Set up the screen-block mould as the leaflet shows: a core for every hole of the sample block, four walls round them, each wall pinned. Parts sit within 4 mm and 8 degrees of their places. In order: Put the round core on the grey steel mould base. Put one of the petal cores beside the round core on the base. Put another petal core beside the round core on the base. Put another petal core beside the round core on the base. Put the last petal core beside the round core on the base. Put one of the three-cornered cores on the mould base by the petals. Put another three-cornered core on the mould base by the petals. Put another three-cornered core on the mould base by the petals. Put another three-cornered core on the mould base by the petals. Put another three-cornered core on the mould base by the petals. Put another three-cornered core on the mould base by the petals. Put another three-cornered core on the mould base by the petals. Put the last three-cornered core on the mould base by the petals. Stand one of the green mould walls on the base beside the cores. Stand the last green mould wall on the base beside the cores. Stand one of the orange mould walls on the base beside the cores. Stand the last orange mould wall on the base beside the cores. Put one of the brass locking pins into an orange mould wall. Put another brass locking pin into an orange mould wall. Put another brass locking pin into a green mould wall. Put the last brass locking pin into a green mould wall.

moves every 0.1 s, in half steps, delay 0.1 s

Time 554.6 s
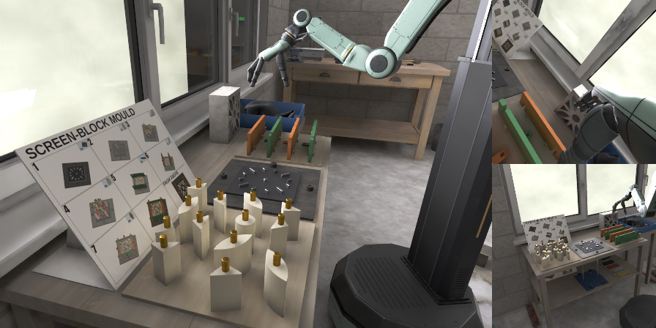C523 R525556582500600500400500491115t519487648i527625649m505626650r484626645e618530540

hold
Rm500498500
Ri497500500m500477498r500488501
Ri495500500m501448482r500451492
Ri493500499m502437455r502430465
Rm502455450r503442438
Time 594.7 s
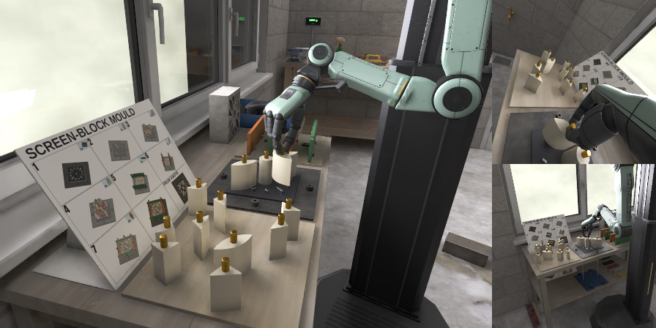C523 R526581461496600497418495443000t519544648i522570650m508554576r487552567e626539446

R500522500
R502520499
R502516499
R502512499
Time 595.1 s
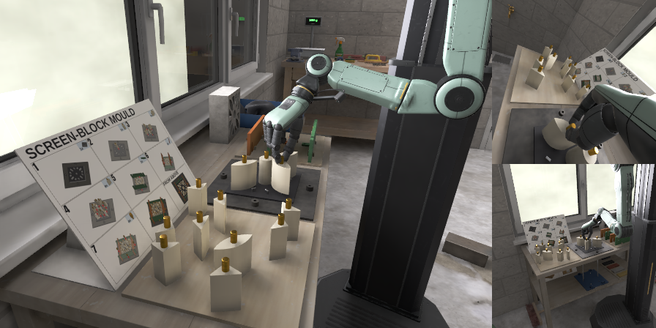C523 R526587461496600497418495443000t519544648i522570650m508554576r487552567e627538445

hold
R500500500t504517494
hold
hold
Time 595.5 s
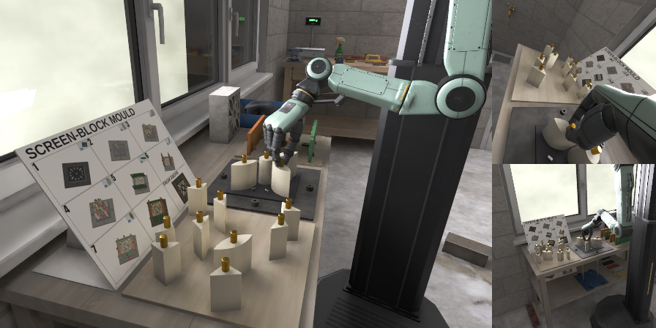C523 R527588461496600498418495443000t520544648i522570650m508554576r487552567e627538445

R500502500t502509497i501491497
Rt499500500i500499500
Ri500501500
R500496500t500499500
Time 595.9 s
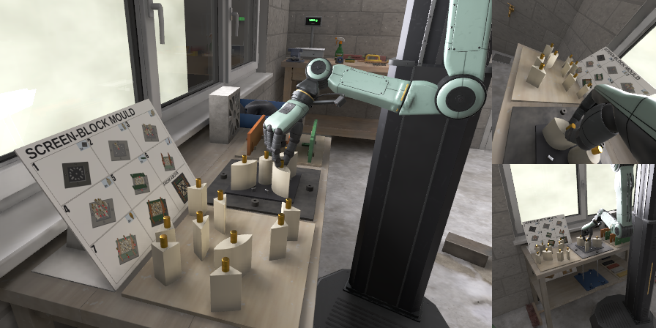C523 R527589461496600498418495443000t520543649i522571650m508554576r487552567e627538445

R500486500i500501500
R500474500t500499500
R497456493t500496500i499505500m500500501r500500501
R493446479500496500500t500494500m500500502r500498505
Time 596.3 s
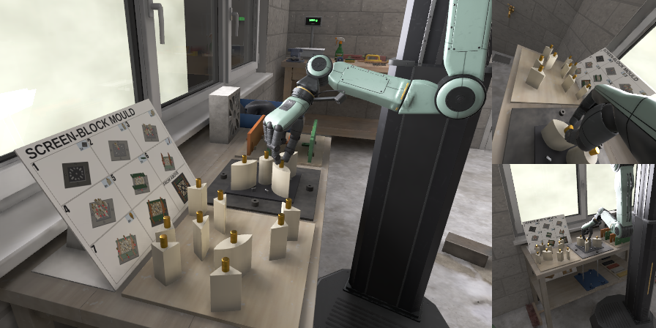C523 R527586461496600498418495443002t520542649i522572650m508554576r487552567e627538445

R482454453500488500500i499503500m500498508r500496508
R472472425499480498500m500499505r500497508
R464488405499472498500m499499508r500499507
R458500392498466501500m499500506
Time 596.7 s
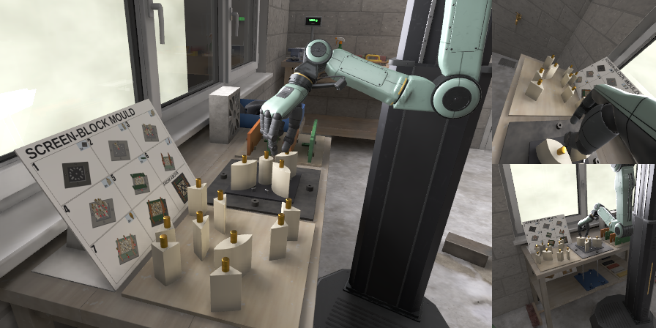C523 R523576451496600498423496436009t519536649i521577650m509552582r487548575e624539449

R456502386498464501500m500500506r500500503
R456502382498464501500
R456504382497464499500m500500502
R455504380497464499500
